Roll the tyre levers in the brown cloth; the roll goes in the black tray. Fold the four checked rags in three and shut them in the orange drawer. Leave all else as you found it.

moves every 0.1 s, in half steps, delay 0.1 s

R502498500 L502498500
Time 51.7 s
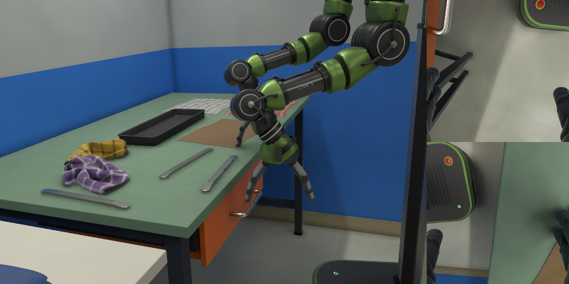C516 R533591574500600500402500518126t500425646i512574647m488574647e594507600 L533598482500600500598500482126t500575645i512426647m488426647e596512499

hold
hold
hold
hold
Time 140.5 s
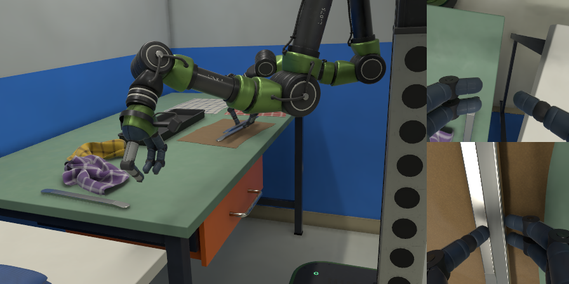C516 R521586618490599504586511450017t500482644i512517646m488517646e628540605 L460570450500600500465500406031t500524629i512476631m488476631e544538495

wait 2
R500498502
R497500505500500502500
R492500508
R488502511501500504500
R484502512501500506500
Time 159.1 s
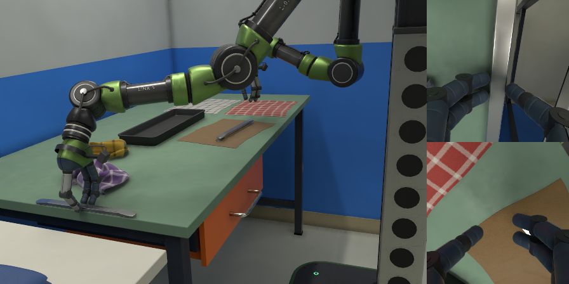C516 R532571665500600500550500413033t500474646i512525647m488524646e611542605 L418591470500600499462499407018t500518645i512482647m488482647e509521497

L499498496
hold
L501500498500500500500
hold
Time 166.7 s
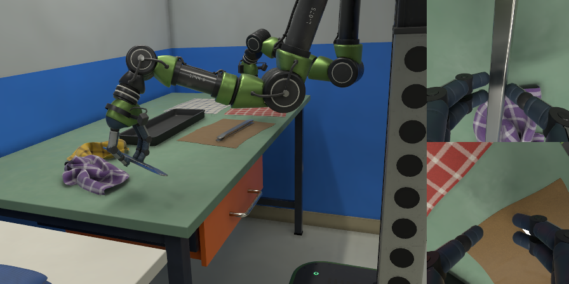C516 R532571665500600500550500413033t500474646i512525647m488524646e611542605 L445574497503600508423508436017t500517645i512482646m488482646e540538503

L562496575495538505500
L564496575495538503500
L564496575497540503500
L562496575497540503500
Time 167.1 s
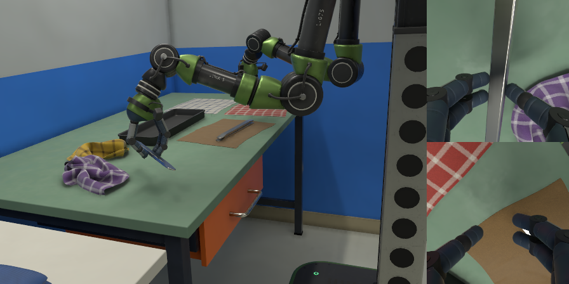C516 R532571665500600500550500413033t500474646i512525647m488524646e611542605 L455574509502600504411503454017t500517645i512482646m488482646e552540505

L562496575497538503500
L562496575497538503500
L560498578496536501500
L558498578498534500500
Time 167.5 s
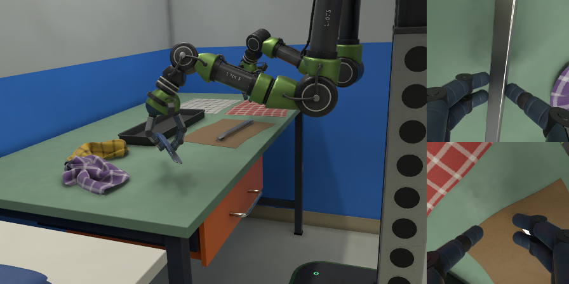C516 R532571665500600500550500413033t500474646i512525647m488524646e611542605 L466573523500600501403501477017t500517645i512482646m488482646e564542505

L554500579498528499500
L553502582500526498500
L549502583500524498500
L547502583501522498500
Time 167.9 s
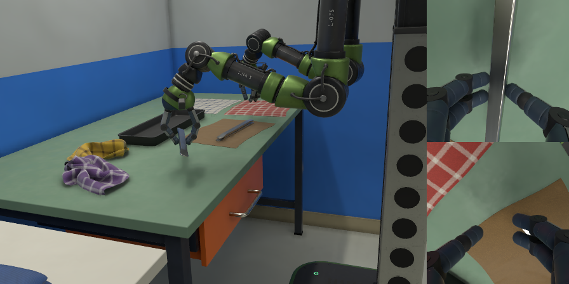C516 R532571665500600500550500413033t500474646i512525647m488524646e611542605 L473574535501600499400501492017t500516645i512482646m488482646e567542504

L547502583501522496500
L547502583501522496500
L549502583499522496500
L549502583499522496500
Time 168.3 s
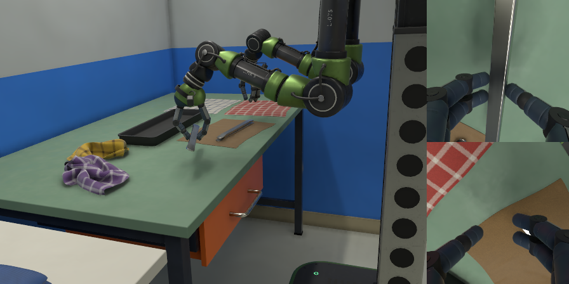C516 R532571665500600500550500413033t500474646i512525647m488524646e611542605 L481575549502600499400502505017t500516645i512482646m488482646e567542504

L549502583501522496500
L547502583501522498500
L547502583501520498500
L548502585501520498500
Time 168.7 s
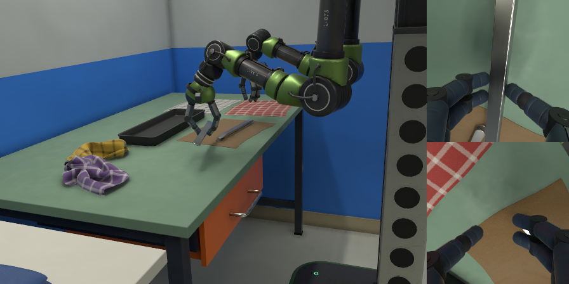C516 R532571665500600500550500413033t500474646i512525647m488524646e611542605 L489576562504600498402504517017t500516645i512482646m488482646e566542505

L548502585501522496500
L549502583501522496500
L547502583501522496500
L549502581501522496500
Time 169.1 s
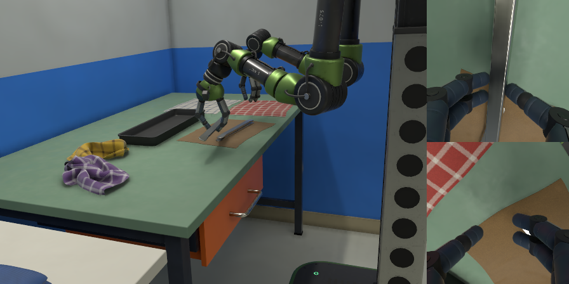C516 R532571665500600500550500413033t500474646i512525647m488524646e611542605 L496576576505600497404506529017t500516645i512482646m488482646e564542509

L547502583501520496500
L549502583501520496500
L549504583501518496500
L549508581501516494500
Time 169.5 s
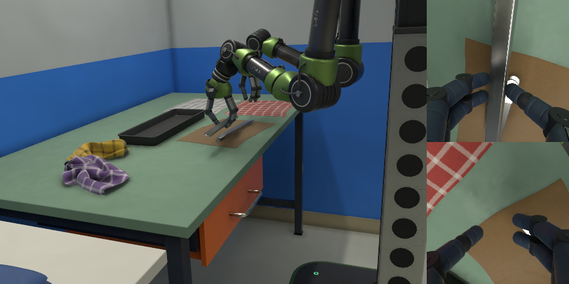C516 R532571665500600500550500413033t500474646i512525647m488524646e611542605 L504577590507600496409508540017t500517645i512482646m488482646e561541514

L551512580501512494500t500481492m500519491
L550514578501508494500
L550514576501506494500
L549514574499504494500
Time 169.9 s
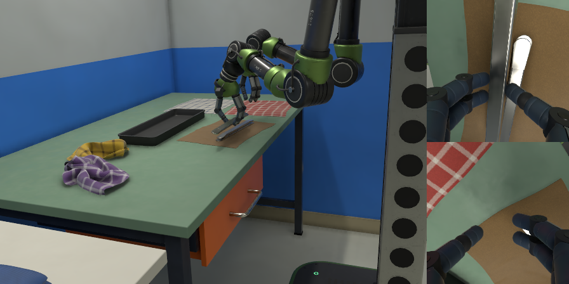C516 R532571665500600500550500413033t500474646i512525647m488524646e611542605 L512580604510599495412511547017t500517645i512482646m488483646e559540522

L545514565499504494500
L538510555499504494500
L526506539
L519502526
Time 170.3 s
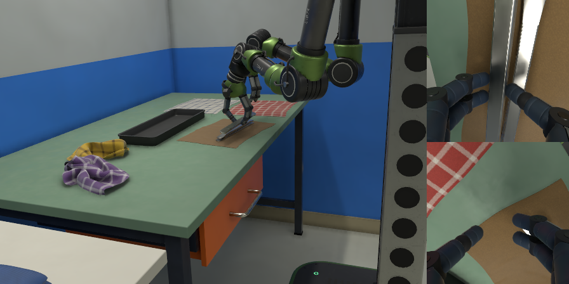C516 R532571665500600500550500413033t500474646i512525647m488524646e611542605 L519582615513599494414514549017t500517645i512483646m488483646e558537530

hold
L505498505
hold
hold
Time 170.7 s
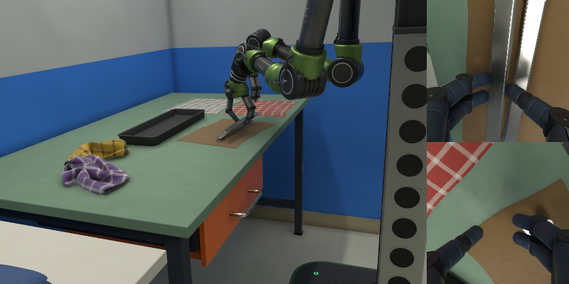C516 R532571665500600500550500413033t500474646i512525647m488524646e611542605 L521583618514599494414515549017t500517645i512483646m488483646e558537533

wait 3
L501498496
L499498494
hold
hold
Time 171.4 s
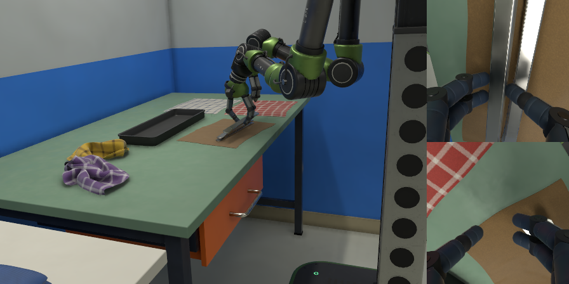C516 R532571665500600500550500413033t500474646i512525647m488524646e611542605 L521583618514599494414515549017t500517645i512483646m488483646e558537533

hold
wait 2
L498498500
L494498501
L489500505
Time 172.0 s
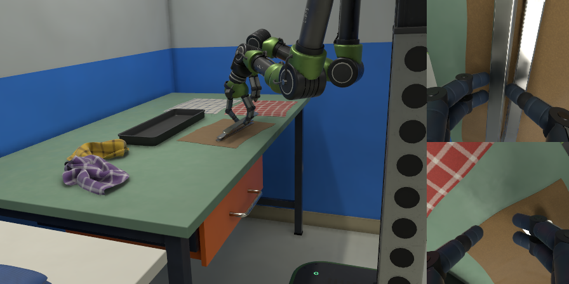C516 R532571665500600500550500413033t500474646i512525647m488524646e611542605 L521583618514599494414515549017t500517645i512483646m488483646e558537532

L483500506
L479502507
L477504508
L477508508
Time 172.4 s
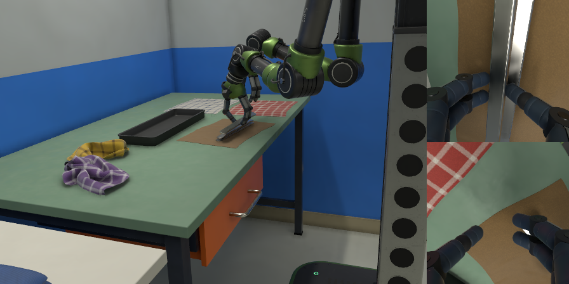C516 R532571665500600500550500413033t500474646i512525647m488524646e611542605 L517584620514599494414515549017t500517645i512483646m488483646e556536535

L483510506
L489510505
L494508501
L496506501
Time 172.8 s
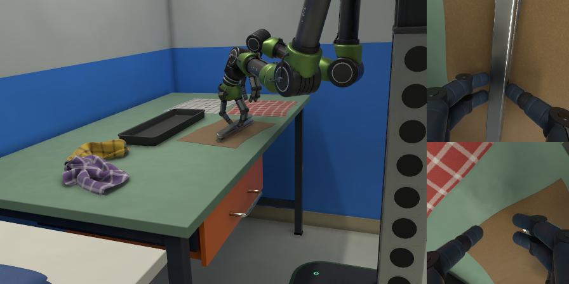C516 R532571665500600500550500413033t500474646i512525647m488524646e611542605 L515586621514599494414515549017t500517645i512483646m488483646e555535536

hold
hold
hold
hold
hold
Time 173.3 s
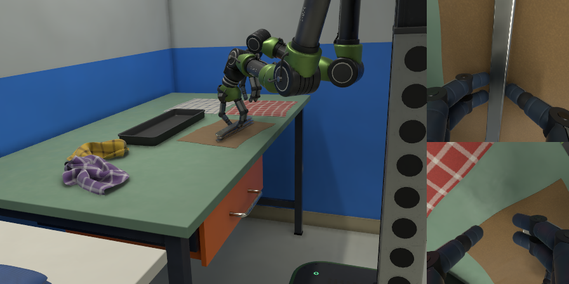C516 R532571665500600500550500413033t500474646i512525647m488524646e611542605 L515587621514599494414515549017t500517645i512483646m488483646e555535536

L501498498
hold
L501500498
L501500498
L501500498
L501500498
L501500498
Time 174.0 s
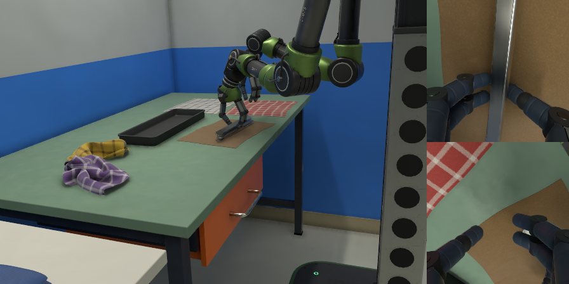C516 R532571665500600500550500413033t500474646i512525647m488524646e611542605 L515587622514599494414515549007t500512643i512487645m488488644e555535536

L501500498t500483492i500511496m500510497
hold
Lm500511496
Li500513495m500513495
